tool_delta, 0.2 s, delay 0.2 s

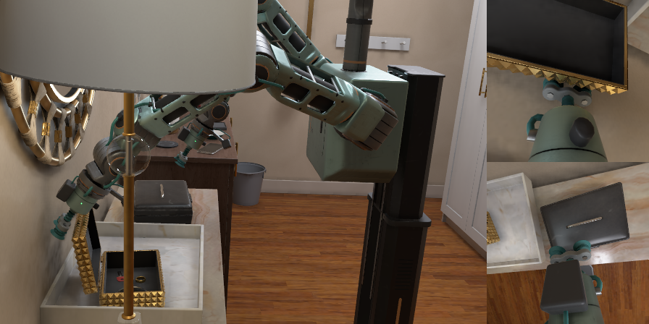R -160 471 1608, -51 86 -9, -16 1 99, 40. L -351 478 1095, -58 81 -10, 18 1 -98, 40. Camera 659, 2 27 96, 100 -6 0

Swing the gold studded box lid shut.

R508500484500500500500 L538500468500502500500
